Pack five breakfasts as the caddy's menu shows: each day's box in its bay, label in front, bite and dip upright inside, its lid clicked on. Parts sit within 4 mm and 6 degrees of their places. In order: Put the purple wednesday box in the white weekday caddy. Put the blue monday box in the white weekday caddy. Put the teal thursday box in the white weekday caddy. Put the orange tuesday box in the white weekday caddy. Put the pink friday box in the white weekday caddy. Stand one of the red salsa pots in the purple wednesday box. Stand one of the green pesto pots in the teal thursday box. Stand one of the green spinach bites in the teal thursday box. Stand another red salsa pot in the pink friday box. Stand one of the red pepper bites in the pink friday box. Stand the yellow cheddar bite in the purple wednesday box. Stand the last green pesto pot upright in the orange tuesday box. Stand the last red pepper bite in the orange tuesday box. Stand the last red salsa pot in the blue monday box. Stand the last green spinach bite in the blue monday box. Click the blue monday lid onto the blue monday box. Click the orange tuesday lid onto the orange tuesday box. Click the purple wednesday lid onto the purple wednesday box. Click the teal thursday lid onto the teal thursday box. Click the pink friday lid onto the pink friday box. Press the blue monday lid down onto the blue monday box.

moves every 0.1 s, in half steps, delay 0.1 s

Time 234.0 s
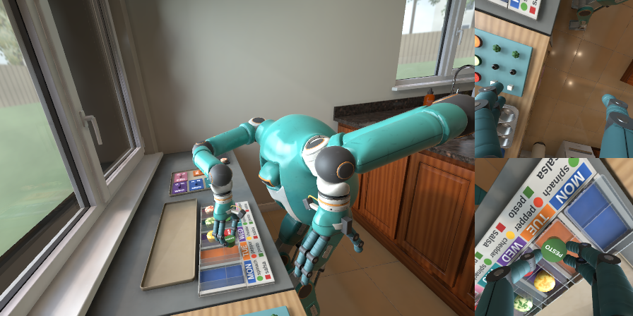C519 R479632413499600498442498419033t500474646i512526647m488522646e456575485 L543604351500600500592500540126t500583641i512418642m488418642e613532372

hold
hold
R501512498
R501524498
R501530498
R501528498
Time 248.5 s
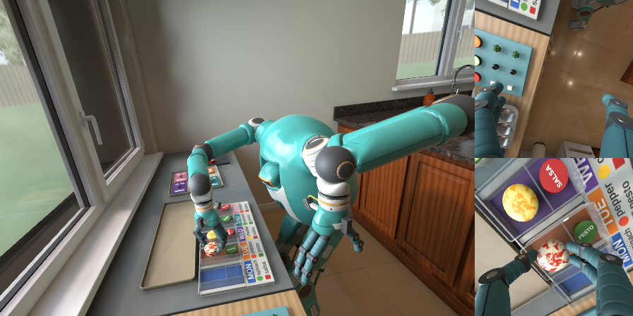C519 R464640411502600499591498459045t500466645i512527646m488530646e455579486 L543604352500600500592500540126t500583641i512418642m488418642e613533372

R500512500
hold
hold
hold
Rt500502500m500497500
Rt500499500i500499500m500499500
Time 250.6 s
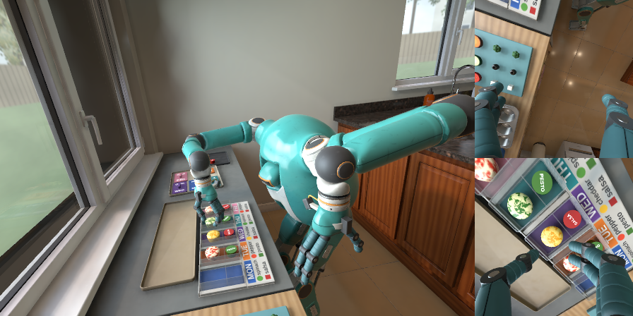C519 R461626439501600499584498446046t500468646i512531647m488531646e442571512 L543604352500600500592500540126t500583641i512418642m488418642e613533372

R483510630501520498500
R482508631502520501500
R482510631503520499500
R481508629501520498500
R482510627501520498500
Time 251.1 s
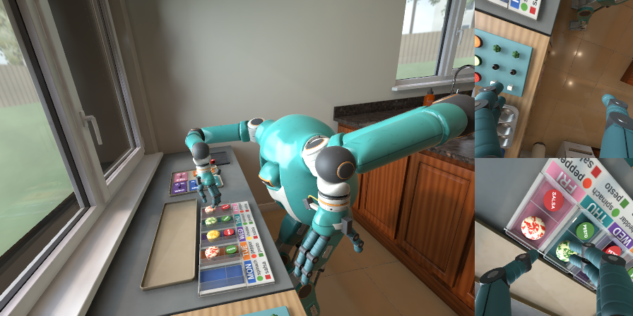C519 R456628474502600498572497431047t500468645i512531647m488531646e441572549 L543604351500600500592500540126t500583641i512418642m488418642e613533372

R484510628502520501500e541474634
R483508630502520501500
R484506628503520499500
R484506628501520498500
R484504628500520500500
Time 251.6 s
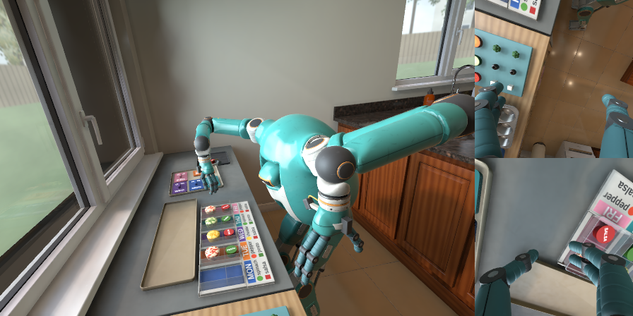C519 R452630510501600498558497418047t500467645i512531647m488531646e458562585 L543604351500600500592500540126t500583641i512418642m488418642e613532372

R486504629503520499500
R486504629503520499500
R486504629500520500500
R486502629500520500500
R487500627500520500500e594442521
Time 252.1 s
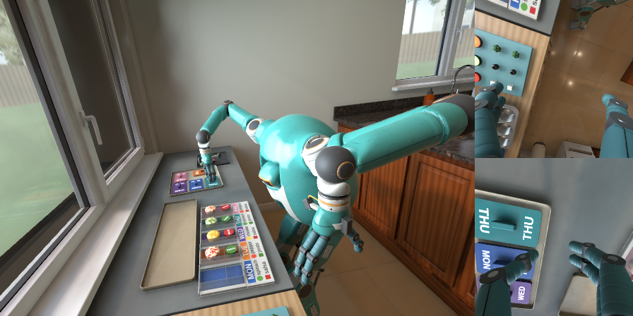C519 R448631546501600498541497409047t500467645i512531647m488531646e487543603 L544604352500600500592500540126t500583641i512418642m488418642e613532372

R487500627500520500500
R487500627500520500500
R489498628502520501500
R489500628502520501500
R489500628500520500500
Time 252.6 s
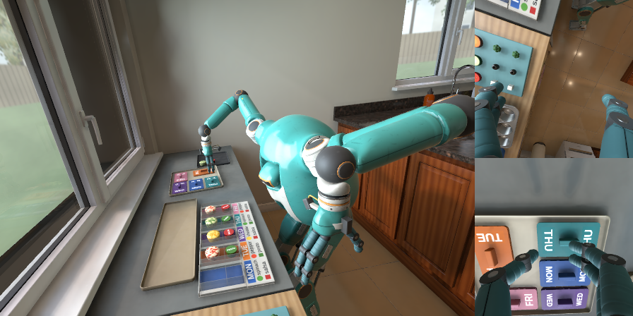C519 R445631581500600497523497403047t500467645i512531647m488531646e505533604 L544604351500600500592500540126t500583641i512418642m488418642e613533372

R489500628500520500500
R489500628502520501500e508508507
R488500630502520501500
R489502628500520500500
R489502628501520498500
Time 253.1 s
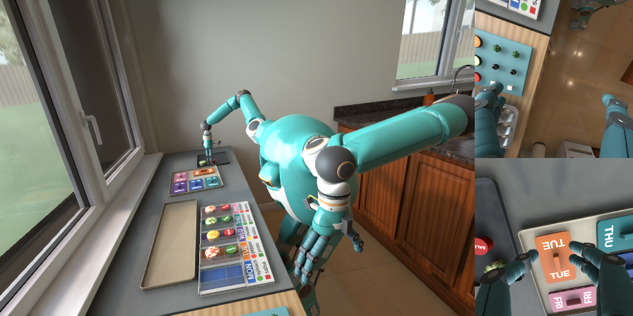C519 R443631617500600497503497400047t500467645i512531647m488531646e506535606 L544604351500600500592500540126t500583641i512418642m488418642e613533372

R487500627500520500500
R488500618502518501500
R490502603502516501500
R494502576502512501500
R496500546
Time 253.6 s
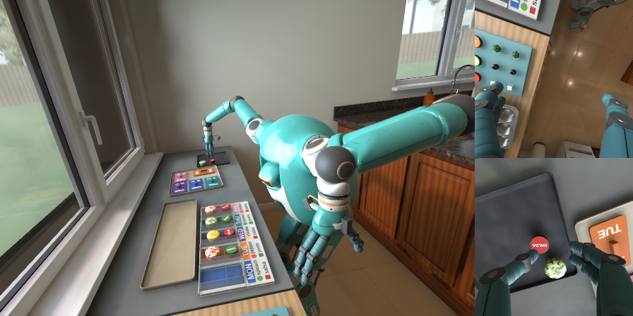C519 R441632646500600497488497401047t500467645i512531647m488531646e495543606 L543604352500600500592500540126t500583641i512418642m488418642e613533372

R496498526502504501500
R497500512
hold
R501500503
hold
hold
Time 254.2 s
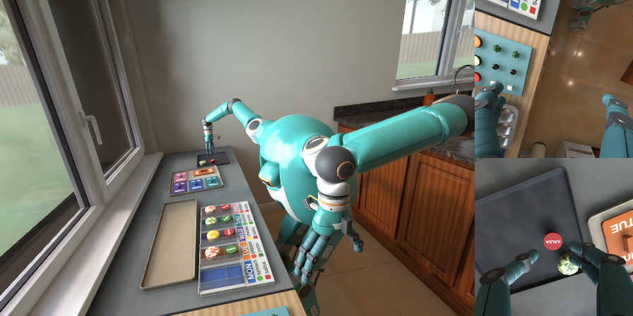C519 R440631650500600498486498401047t500467645i512531647m488531646e493545606 L543604351500600500592500540126t500583641i512418642m488418642e613533372

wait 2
R500508500
R497518501
R495532501
R496542502
R498540503
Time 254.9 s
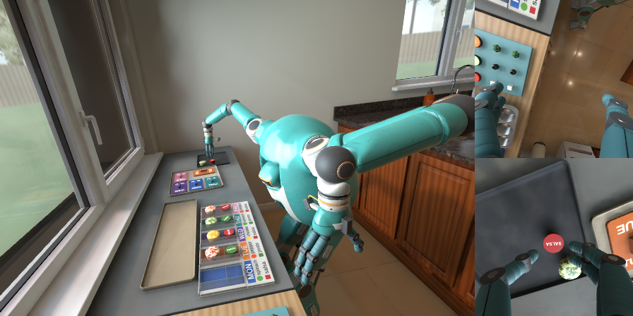C519 R440638650500600497487497401047t500467645i512531647m488531646e490548606 L543604351500600500592500540126t500583641i512418642m488418642e613533372

R499532502
R500524500
R500518500
R500510500
hold
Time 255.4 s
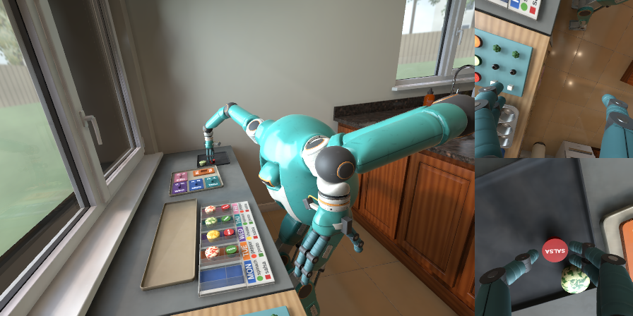C519 R439644651500600498487498401047t500467645i512531647m488531646e487551605 L543604351500600500592500540126t500583641i512418642m488418642e613533372

hold
Rt500508500i500492500m500492500
Rt500501500i500499500m500499500
Rt500504499i500496499m500497499
Rt500504500i500495500m500495500
Rt500504500i500495500m500496500
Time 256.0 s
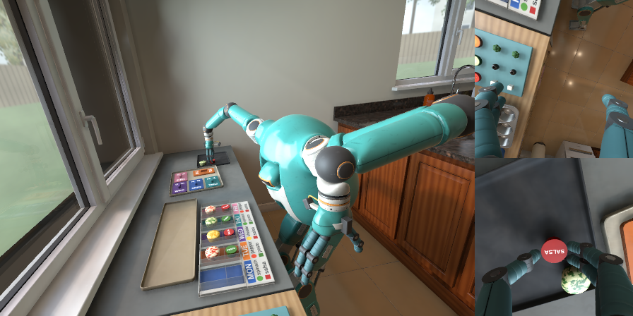C519 R440644651500600498487498401038t500472645i512526646m488527646e487551605 L543604351500600500592500540126t500583641i512418642m488418642e613533372

Rt500504501m500496501
Rt500498500i500501500m500496500
Rt500501500i500498500m500499500
Rt500504499i500496499m500498499
Rt500505499
Rt500505499i500495499
Rm500499500
hold
Rm500498500
hold
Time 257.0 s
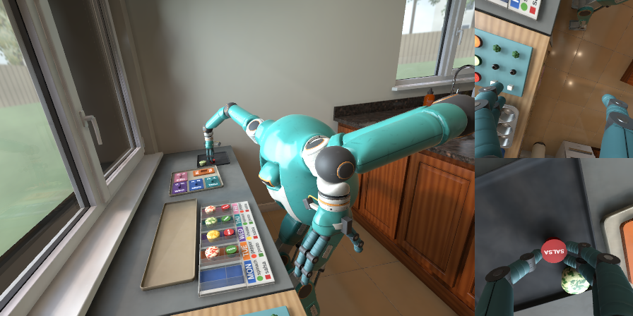C519 R440644651500600498487498401032t500474645i512525647m488522646e487551605 L543604351500600500592500540126t500583641i512418642m488418642e613533372

R500494500
R500482500
R500460500
R500434500
R502426478501502498500
R504438442
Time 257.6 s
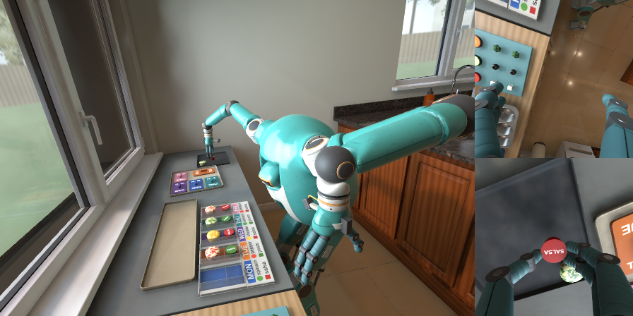C519 R440633650500600498486498401032t500474645i512525647m488522646e494544606 L543604352500600500592500540126t500583641i512418642m488418642e613533372

R508458409500504500500
R509480387500506500500
R509496375498506499500e544470496
R510504371498506499500e531478495
R509506368498508499500e519480495
